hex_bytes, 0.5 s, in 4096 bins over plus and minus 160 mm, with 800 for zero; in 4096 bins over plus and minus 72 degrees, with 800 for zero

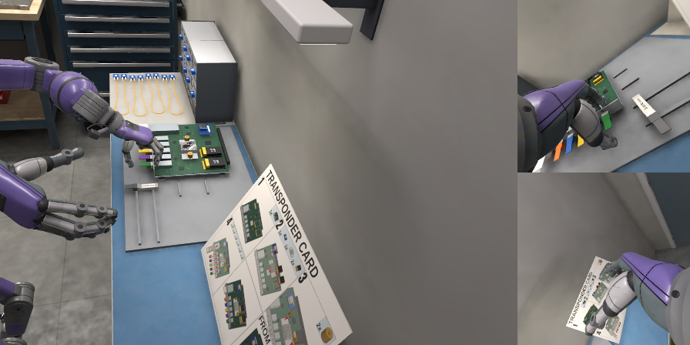R -195 401 454, 72 27 65, 57 30 -76, 96, tips 15 -12 123, 21 106 124, 4 106 125, -13 107 122. L -254 763 983, 11 99 3, -96 12 -25, 56, tips 15 -8 125, 24 -79 125, 7 -79 125, -10 -40 66. Base. Camera 815, 7 61 79, 99 -11 0

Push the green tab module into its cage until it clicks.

8008008008008008000008008008008008008008008008008008008007F97D381684B8038086FA7FE7E17FF8087DB8018067D4804800800800800800800
